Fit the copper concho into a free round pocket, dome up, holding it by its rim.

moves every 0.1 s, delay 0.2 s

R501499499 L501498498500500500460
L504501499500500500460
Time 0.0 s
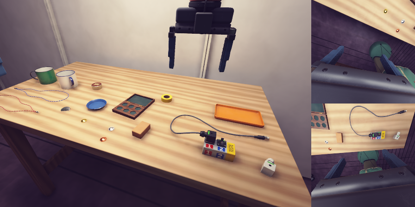C532 R527533343500600500598500480110e645500306 L391537343500600500598500480110e323495237

L510504500500500500460
L520510502500500500460
L532516504500500500461
L540522506
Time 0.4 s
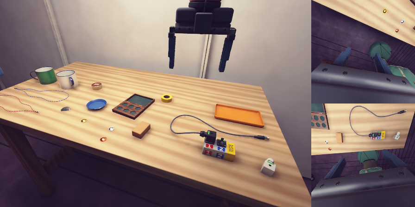C532 R527533343500600500598500480110e645500307 L395539344500600500598500480053e324494240

L546526506
L547528506
L548528506e521475541
L547529506
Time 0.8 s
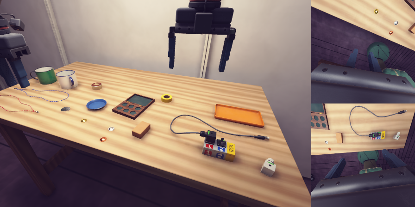C532 R527533343500600500598500480110e645500306 L413550347500600499598500480032e328488253

L547530506
L545532506
L545534507
L543537506
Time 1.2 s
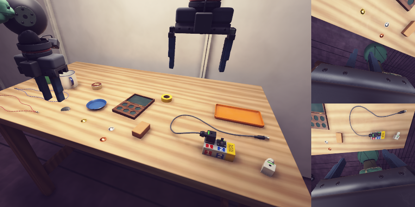C532 R527533343500600500598500480110e645500306 L431563350499600499598500480032e339477270

L540539505
L534540504
L528541504
L520538502e516513545
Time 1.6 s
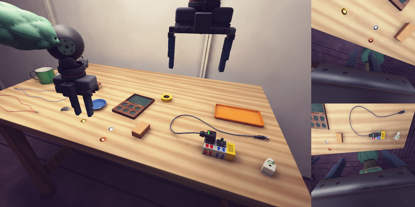C532 R526533343500600500598500480110e644499306 L447579352499600499598500480032e353469289

L512532500e505520537
L505523500e503516525
L503514499e506506517
L502506499e506503511
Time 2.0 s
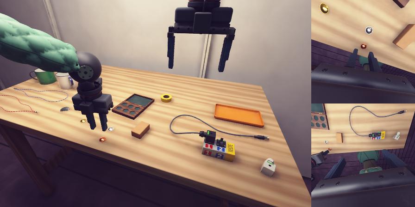C532 R526533343500600500598500480110e644499306 L453594353500600499598500480032e357474302

R502498498 L501501499e504502508
Le503503506
hold
hold
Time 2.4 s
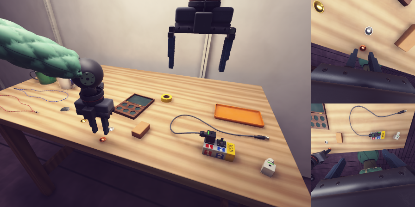C532 R526533343500600500598500480110e644499306 L453596353500600500598500480032e358474303

L501498499
hold
L502497498
hold
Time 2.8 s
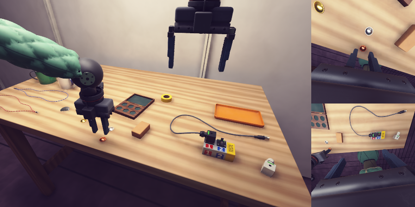C532 R526533343500600500598500480110e644499306 L453596353500600500598500480032e358474303

L501497498
hold
hold
L500503499
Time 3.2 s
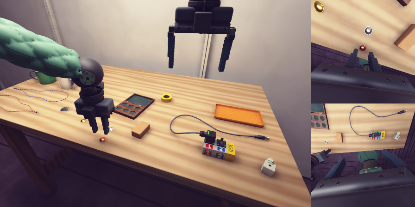C532 R526533343500600500598500480110e644499306 L453595353500600500598500480032e358474303

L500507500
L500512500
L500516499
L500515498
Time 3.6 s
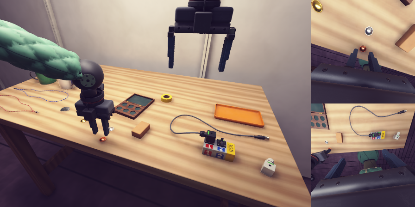C532 R526533343500600500598500480110e644499306 L453598353500600500598500480032e358474305

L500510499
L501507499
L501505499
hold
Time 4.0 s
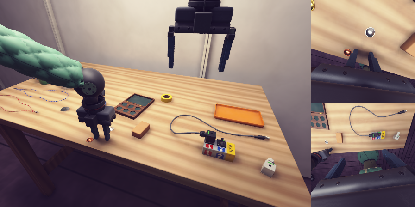C532 R526533343500600500598500480110e644499306 L453604353500600500598500480032e360476308

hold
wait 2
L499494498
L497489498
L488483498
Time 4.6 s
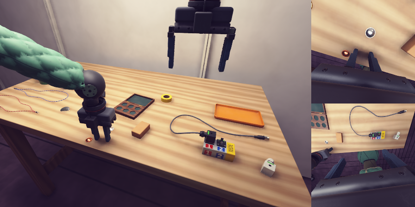C532 R526533343500600500598500480110e644499306 L453604353500600500598500480032e360476308

L479482498
L475492497
L476504497
L484511499
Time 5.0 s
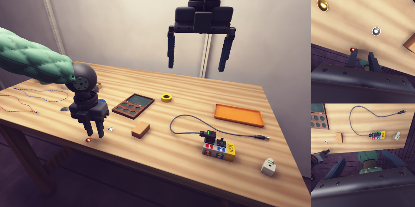C532 R526533343500600500598500480110e644499306 L446599353501600500598499480032e351478299

L492511500
L497509499
L499505498
L500502498
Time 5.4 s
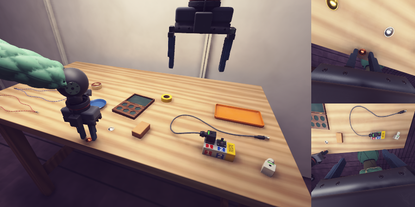C532 R527533343500600500598500480110e645499306 L441604353500600499598499480032e348482298

hold
hold
hold
L500499499500500500489
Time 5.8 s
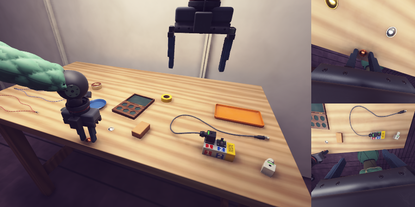C532 R526533343500600500598500480110e645499306 L441604353500600500598500480032e348482299

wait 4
L501499499500500500496
hold
hold
L501493499
L502487501
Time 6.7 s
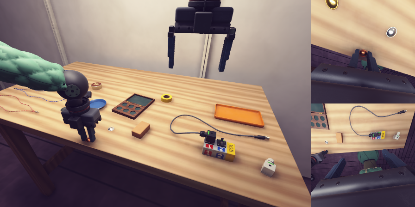C532 R526533343500600500598500480110e645499306 L441604353500600500598500480024e348482299

L507477508
L512470516
L519469527
L524474535
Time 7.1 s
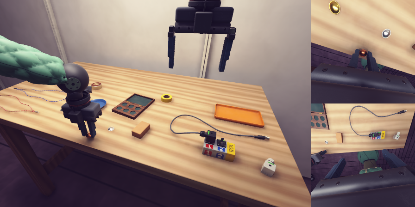C532 R527533343500600500598500480110e645499306 L443597356500600500598500480024e350479298

L527482540
L528487542e528502538
L528491542e523513541
L527495542e520520542
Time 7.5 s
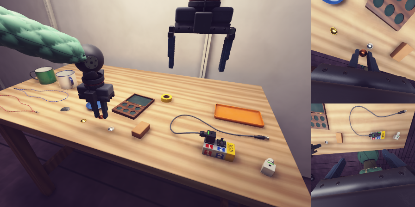C532 R526533343500600500598500480110e644499306 L453589372500600499598500480024e360475308

L526499539e520522541
L523502534e518524538
L519505527e513525533
L514507520e513520527
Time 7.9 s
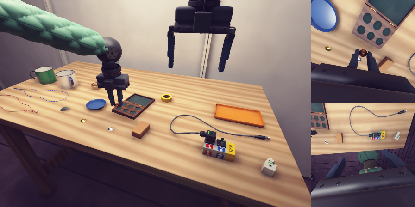C532 R526533343500600500598500480110e644499306 L464588389500600499598500480024e368483323

L509507512e512512519
L505505505
L502503500
hold
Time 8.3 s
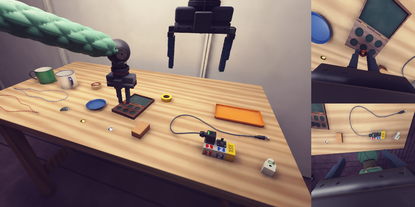C532 R526533342500600500598500480110e644499305 L468592395500600500598500480024e370487329

hold
hold
L500502499
L500507499
L501512499
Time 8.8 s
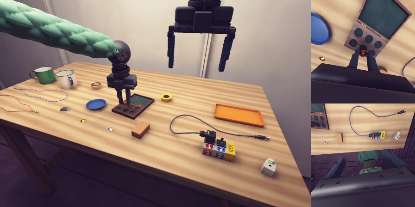C532 R526533342500600500598500480110e644499306 L467593395500600500598500480024e370488330

L501515499
L500513498
L500509498
L501505499
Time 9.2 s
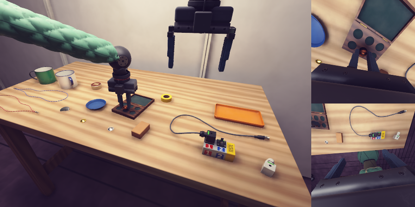C532 R526533342500600500598500480110e644499306 L467599395500600500598500480024e371490331

L501504499
hold
hold
hold
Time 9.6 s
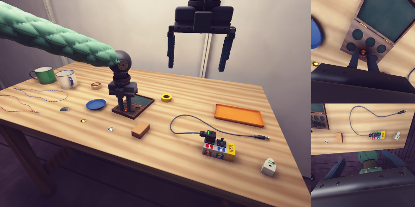C532 R526533342500600500598500480110e644499306 L467601395500600500598500480024e372490332

L500499499500500500510
L500499499500500500507
hold
hold
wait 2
